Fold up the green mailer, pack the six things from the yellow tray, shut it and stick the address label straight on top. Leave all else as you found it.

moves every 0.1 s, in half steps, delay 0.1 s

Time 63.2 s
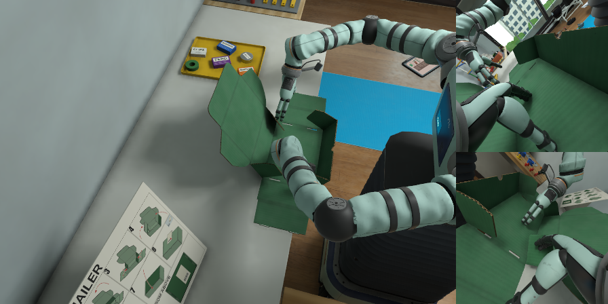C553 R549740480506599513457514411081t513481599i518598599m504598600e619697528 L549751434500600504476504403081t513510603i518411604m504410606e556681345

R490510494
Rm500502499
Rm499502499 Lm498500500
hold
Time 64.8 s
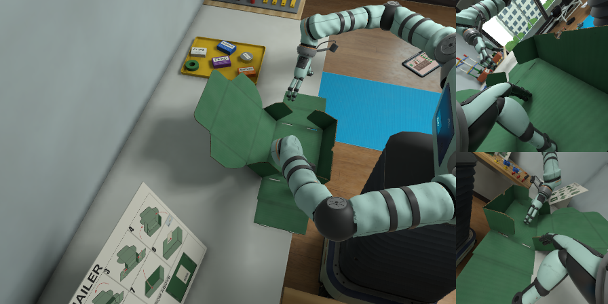C553 R564732496516599495440506420081t513469589i517610590m503611590e638691540 L549751434500600503476503403081t513511603i518411604m503410605e556681345

R492462490466542479500 Lt501495501
R493464489465542481500 Lm499501502
R492472486464540483500 Lt501494502
R489480484462538486500 Lt501494501
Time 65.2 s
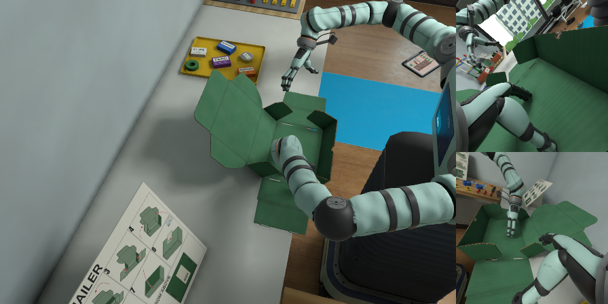C553 R563724493524590464418499442081t513469589i517610590m503611591e640688541 L549751433500600503476503403081t513510603i518411604m504410605e556681345

R488490481457536490500
R487498476453532493500
R484504472452530494500
R484506472451532496500 Lt500497500m499502501
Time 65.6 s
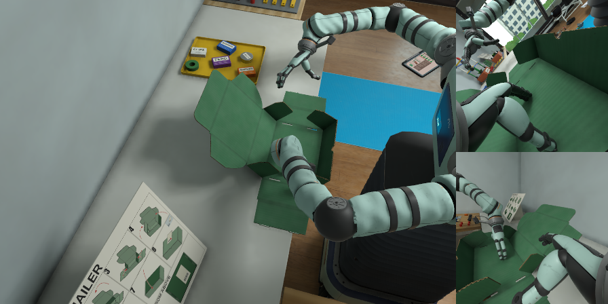C553 R559721487517570431406491467081t513469589i517610590m503611591e644693542 L549751433500600503476503403081t513509603i518411604m504409606e556681345

R484506472451532496500
R485508470453530497500
R486508468452530499500
R485508467450530498500 Lm498502501
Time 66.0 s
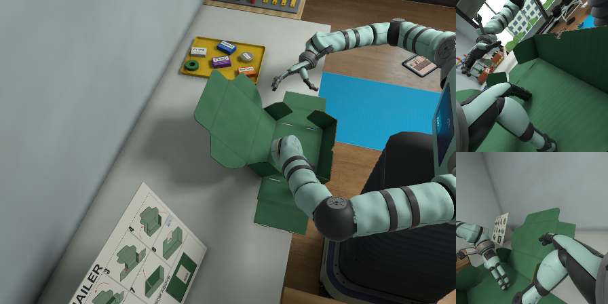C553 R555722479500540408401487494081t513469589i517610590m503611591e649706538 L549751434500600503476503403081t513509603i518411604m504410605e556681345

R485508467451530496500
R486512466454530495500
R484522469462526486500e509560454 L501514498
R482534472470518477500e496532472
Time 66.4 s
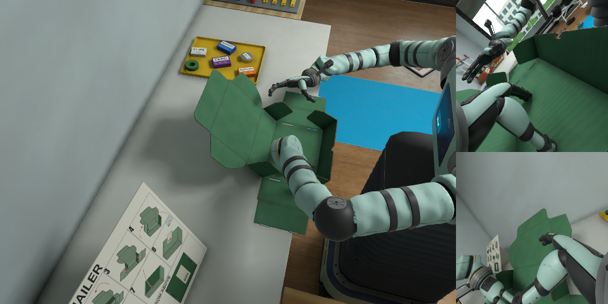C553 R551724472479506402402494521081t513469589i517610590m503611591e653722530 L549751434500600503476503403081t513509603i518411604m503410605e556681345

R495532478480510479500 Lm499502500
R512524484493502484500
R525514489498500492500 Lm499503501
R531506491 Lm499503501
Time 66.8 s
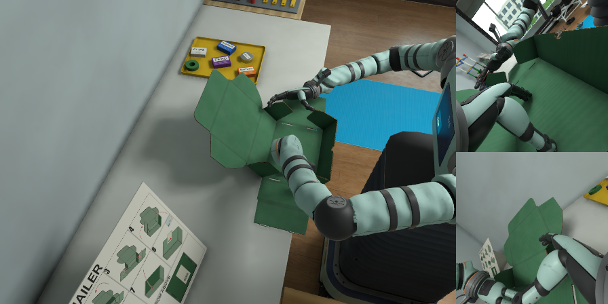C553 R552730468473498404404511526081t513469589i517610590m504611591e655725528 L549751434500600502476502403081t513510603i518411604m503410604e556680345

R534504490
R531504491
R531506491500498500500 Lm499503502
R530508493500498500500
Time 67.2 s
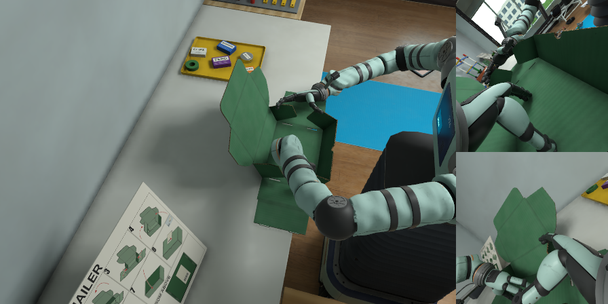C553 R558730466473498404404510527081t513469589i518610590m508611590e660725528 L549751434500600502476502403081t513509603i518411604m503410604e556680345

R519506495
Rm495499501
Rm494500500
Lm499504502
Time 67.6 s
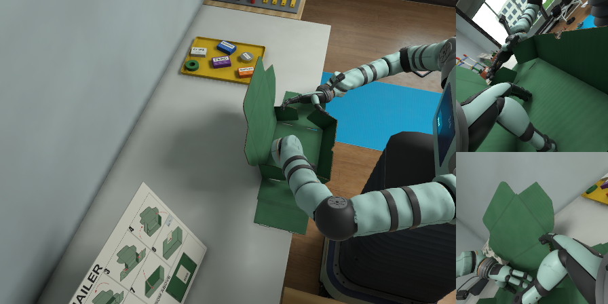C553 R562731465473499404404508526081t513469589i518610590m508610591e663726527 L549751434500600503476503403081t513509603i518411604m503410605e556681345

Rm493500500
Rm493500500
Rm492500500
Rm492500499
Rm491500499
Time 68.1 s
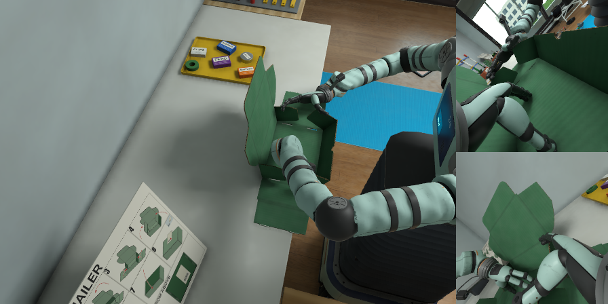C553 R562731465474499404404508526081t513469589i518610590m506610591e663726527 L549751434500600503476503403081t513509603i518411604m503410605e556681345

Rm491501499 Lm500504501
Rm490501499
hold
Rm490501499
R500504500498500496500
hold
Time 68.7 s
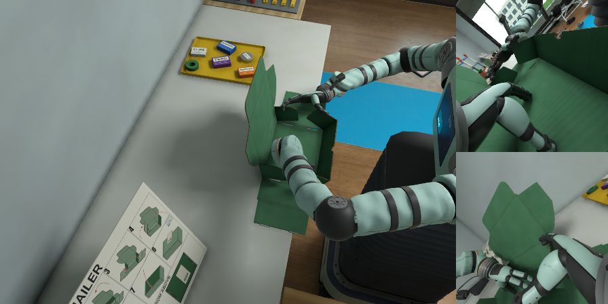C553 R562731465474499404404508526081t513469589i518610590m505610591e663726527 L549751434500600503476503403081t513509603i518411604m503410605e556681345

Rm490501499
Ri500498501m491501499
R499508502499500502500t499506506i500492506m497494505 Lm499505502
R499514502501500510500t499511509i500487510m499488509
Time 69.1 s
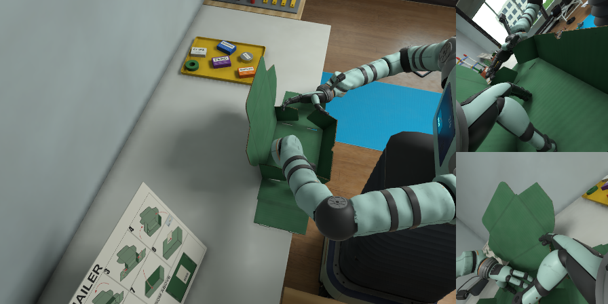C553 R562731465473499404404507527081t513469589i517609590m504610591e664728526 L549751434500600503476503403081t513509603i518411604m503410605e556681345

R499516502502498513500t500511509i500488509m500488509
R501514503502498513500t499508505i500487508m499488508
R502512504501500510500t497504502i500493504m498495503
R502510504500500507500i500495503m498494503
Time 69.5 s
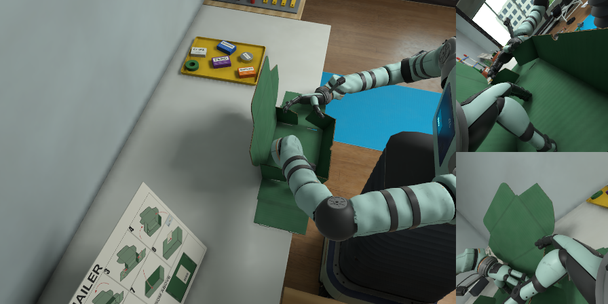C553 R562733466474499403404496526081t519483600i517595601m505597601e666735519 L549751434500600503476503403081t513509603i518411604m504410605e556681345

R502510501500500507500t492502501m498495502
R502510501500502507500t492499501i500498501m499499501
R502510501500502507500t493509502i500487504m499492502
Rt495528503i500476505m499486503
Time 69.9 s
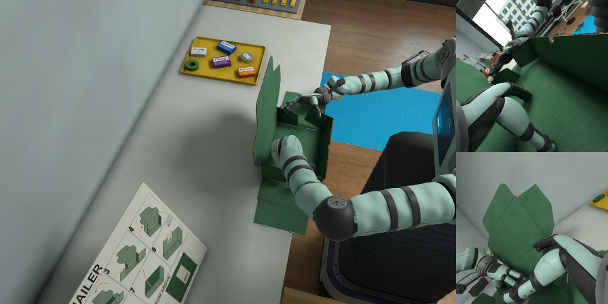C553 R562733467474499404404492526081t520488603i517591603m505593603e667737516 L549751434500600503476503403081t513509603i518411604m503410605e556681345

R500506500t495532501i500476503m498485502
Rt494519500i500490501m498493501
R499502502t496500501i500505499m499501500
Rt497486501i500513499m499506500 Lm499506501
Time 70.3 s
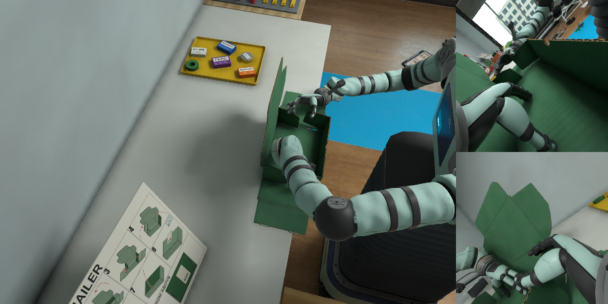C553 R562734467474499404404491526045t516516605i517568607m505580606e667738515 L549751434500600503476503403081t513509603i518411604m503410605e556681345

Rt497482500i500513498m499507499
Rt498484498i500510498m499506499
R502504501t497487497i500507498
R502510501t497489498i500506499m498503500
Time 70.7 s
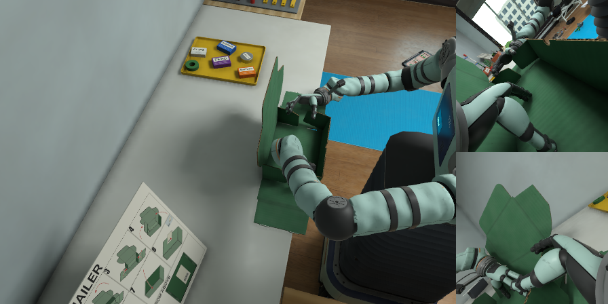C553 R561734467474498404404491527069t516503606i517583606m505587605e667738515 L549751434500600503476503403081t513510603i518411604m503410605e556681345

R503514499t495490498 Lm500506502
R501518498501500503500t494490498i500503499m498502500
R501516498
hold
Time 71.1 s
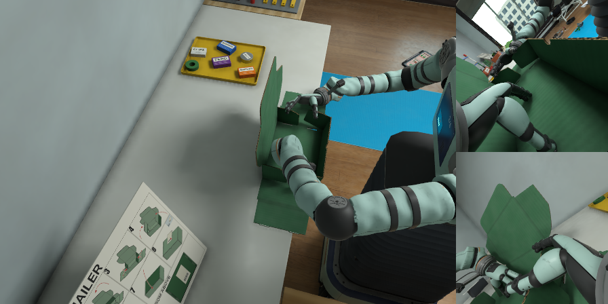C553 R561735467474499403404490526079t522497605i518589604m507589605e667738515 L549751434500600503476503403081t513510603i518411604m503410605e556681345

Rt491492498
Rm496502499
Ri500504498
hold
Lm499506502
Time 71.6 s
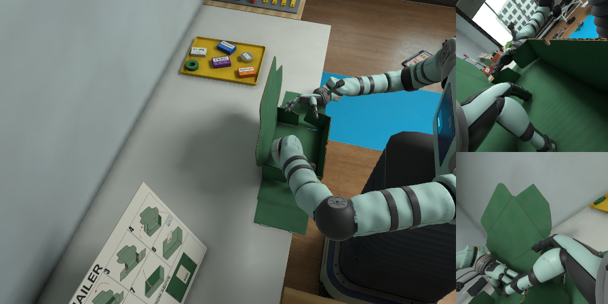C553 R561735467474499403404490526080t522495605i518586605m508589605e666738515 L549751434500600503476503403081t513510603i518411604m504410605e556681345

hold
hold
hold
Lt501496500
hold
Lm500507502
Lt501497501
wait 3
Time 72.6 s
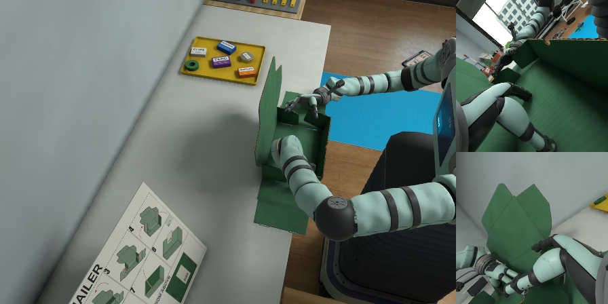C553 R561735467474499403404490526080t522495605i518587605m508590604e666738515 L549751434500600503476503403081t513509602i518411604m504411605e556681345

hold
hold
hold
Lm499506502
hold
hold
hold
hold
hold
hold
hold
hold
hold
hold
hold
Lm499506501
hold
hold
hold
hold
hold
hold
hold
Lm500506502
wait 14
Lt500497500
hold
hold
hold
hold
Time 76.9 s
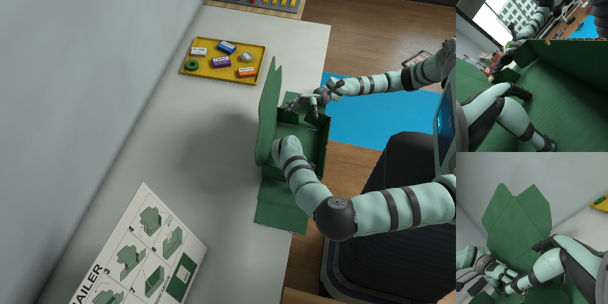C553 R561735467474499403404490526080t522495605i518587605m508590604e666738515 L549751434500600503476503403081t513509602i518411604m503410605e556681345

hold
Lm499507501
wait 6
Lm500507502
hold
hold
Rt492493498
R501514498i500503499m496501500 L501510498
R500514500t493495499i500502500m496499501 L501492498
Ri500501500m496498501 L499468497
Rt492496499 L500438493t500502501m500502501
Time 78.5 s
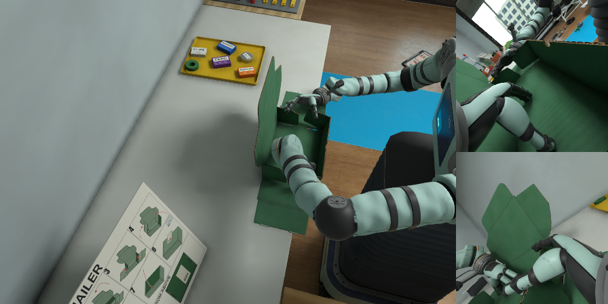C553 R561735467474500403404489526081t523494605i518587605m509589605e666738514 L549749433500600502476502403081t513507603i518411604m503416607e556679345

Rt490496499i499500500m494498500 L505420489t500504501m500496499e501446482
Rt488494498m493498500 L506414483500502500500m500494499e505442477
Rt487493498m492498500 L507416476
Rt485492497m492499500 L507432481
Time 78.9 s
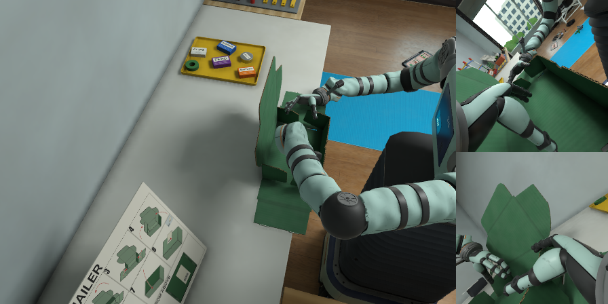C553 R561735467474499403404489526079t521495605i518587605m508586605e666738514 L550731430500600502475502403081t513510603i518411604m503411606e557666339

Rt484492496m492500500 L506452483
Rt482493496m492501500 L508478472498494499500
Rt483492495 L513498456497488498500
Rt484490495m492502500 L517510433498482496500
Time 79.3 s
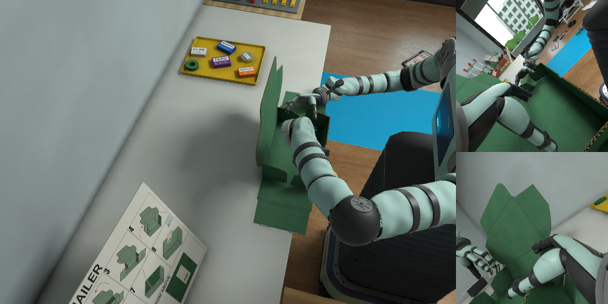C553 R561735468474500403404489525078t515495605i518587605m506585606e666738515 L552725423500600501480501402081t513510603i518411604m503411606e560662332

Rt484490495 L521514415497478498500
Rt484490494m491502499 L526514403497476498500e546480420
R505516496t484489494m491502499 L528514400497474498500
Rm490503499 L528516400495474497500
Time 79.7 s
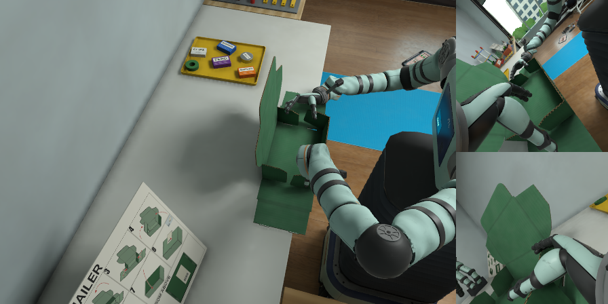C553 R561734468475500403404490525079t513495605i517587605m505586606e666737515 L556728405501600500496500400081t513510603i518411604m503411606e567659318

Rt486488493 L528518400495474497500
Rt486489493m490503499 L525516401495474497500
Rt486489494 L525516401495474497500
Rt498497498i500499500m494502499 L525516401495474497500
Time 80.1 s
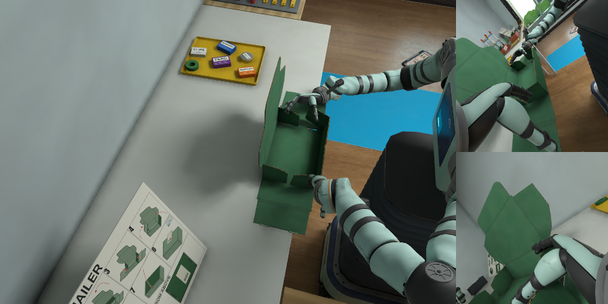C553 R561735468475500403404489525081t505487601i517587605m504587606e666737515 L563732380503600498518497402081t513510603i518411604m503411606e588656297

Rt505510504i500494502m498498500 L526516399495474497500
Rt509521507i500489503m499495501 L525516405495474497500
Rt508524506i500488502m498494500 L522514417497478498500
Ri500493501 L517510438497484498500
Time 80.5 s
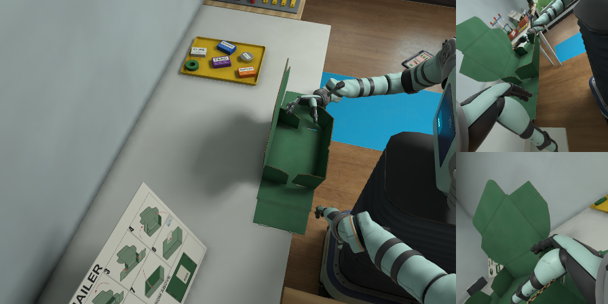C553 R561736467474499403404488526071t509497605i518580607m507583606e667739513 L568736362505600496535495406081t513510603i518411604m503411606e603654289

Rt503505501i500501500m496501500 L512506458497488498500
Rt501495500i500506499m496503500 L507502476
Rt501491499i500507499m496504500
Rt500491499i500505499m496504500 L500498500
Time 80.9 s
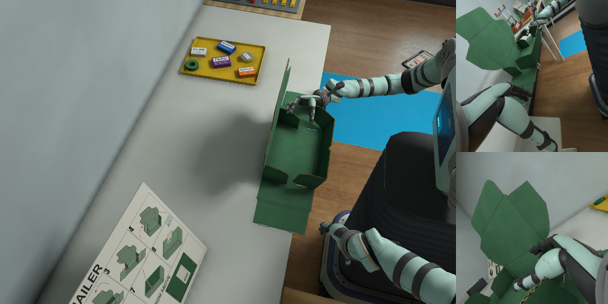C553 R561736467474499404404488526063t512505607i518578607m508582606e667739512 L571737354506600496541494409081t513510603i518411604m503411606e613651287

Rt500493499i500506499
Rt500494499i500505499
Rt500495499m496503499
Ri500503499 L501498503
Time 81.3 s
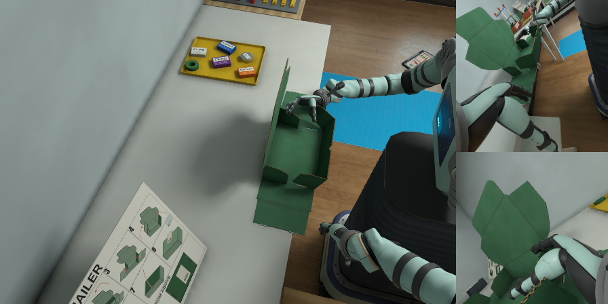C553 R561736467474499404404488526074t513497605i518583606m508584606e667739512 L570737354506600495541493409081t513510603i518411604m503411606e613651287

Ri500502499
Rt500498500
hold
hold
